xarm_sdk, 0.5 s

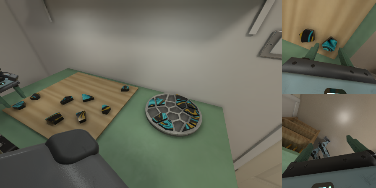R 306 -459 142, 0 0 -100, -50 -87 0, 110. L 110 820 51, 0 0 -100, -87 -49 0, 64. Base. Head 40 38. Camera 205 56 421, 60 51 -61, 64 -77 0
right.set_servo_cartesian([306.5, -458.9, 142.1, -179.9, 0.3, -29.7])
right.set_gripper_position(850)
left.set_servo_cartesian([110.3, 820.0, 51.0, -179.8, -0.1, -60.7])
left.set_gripper_position(492)
base.move(0.0, 0.0, 0.0)
head.move(40.1, 37.9)

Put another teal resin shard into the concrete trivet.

right.set_servo_cartesian([306.6, -458.9, 142.0, -179.9, 0.3, -29.7])
left.set_servo_cartesian([111.5, 820.0, 43.6, -179.7, 0.0, -60.7])
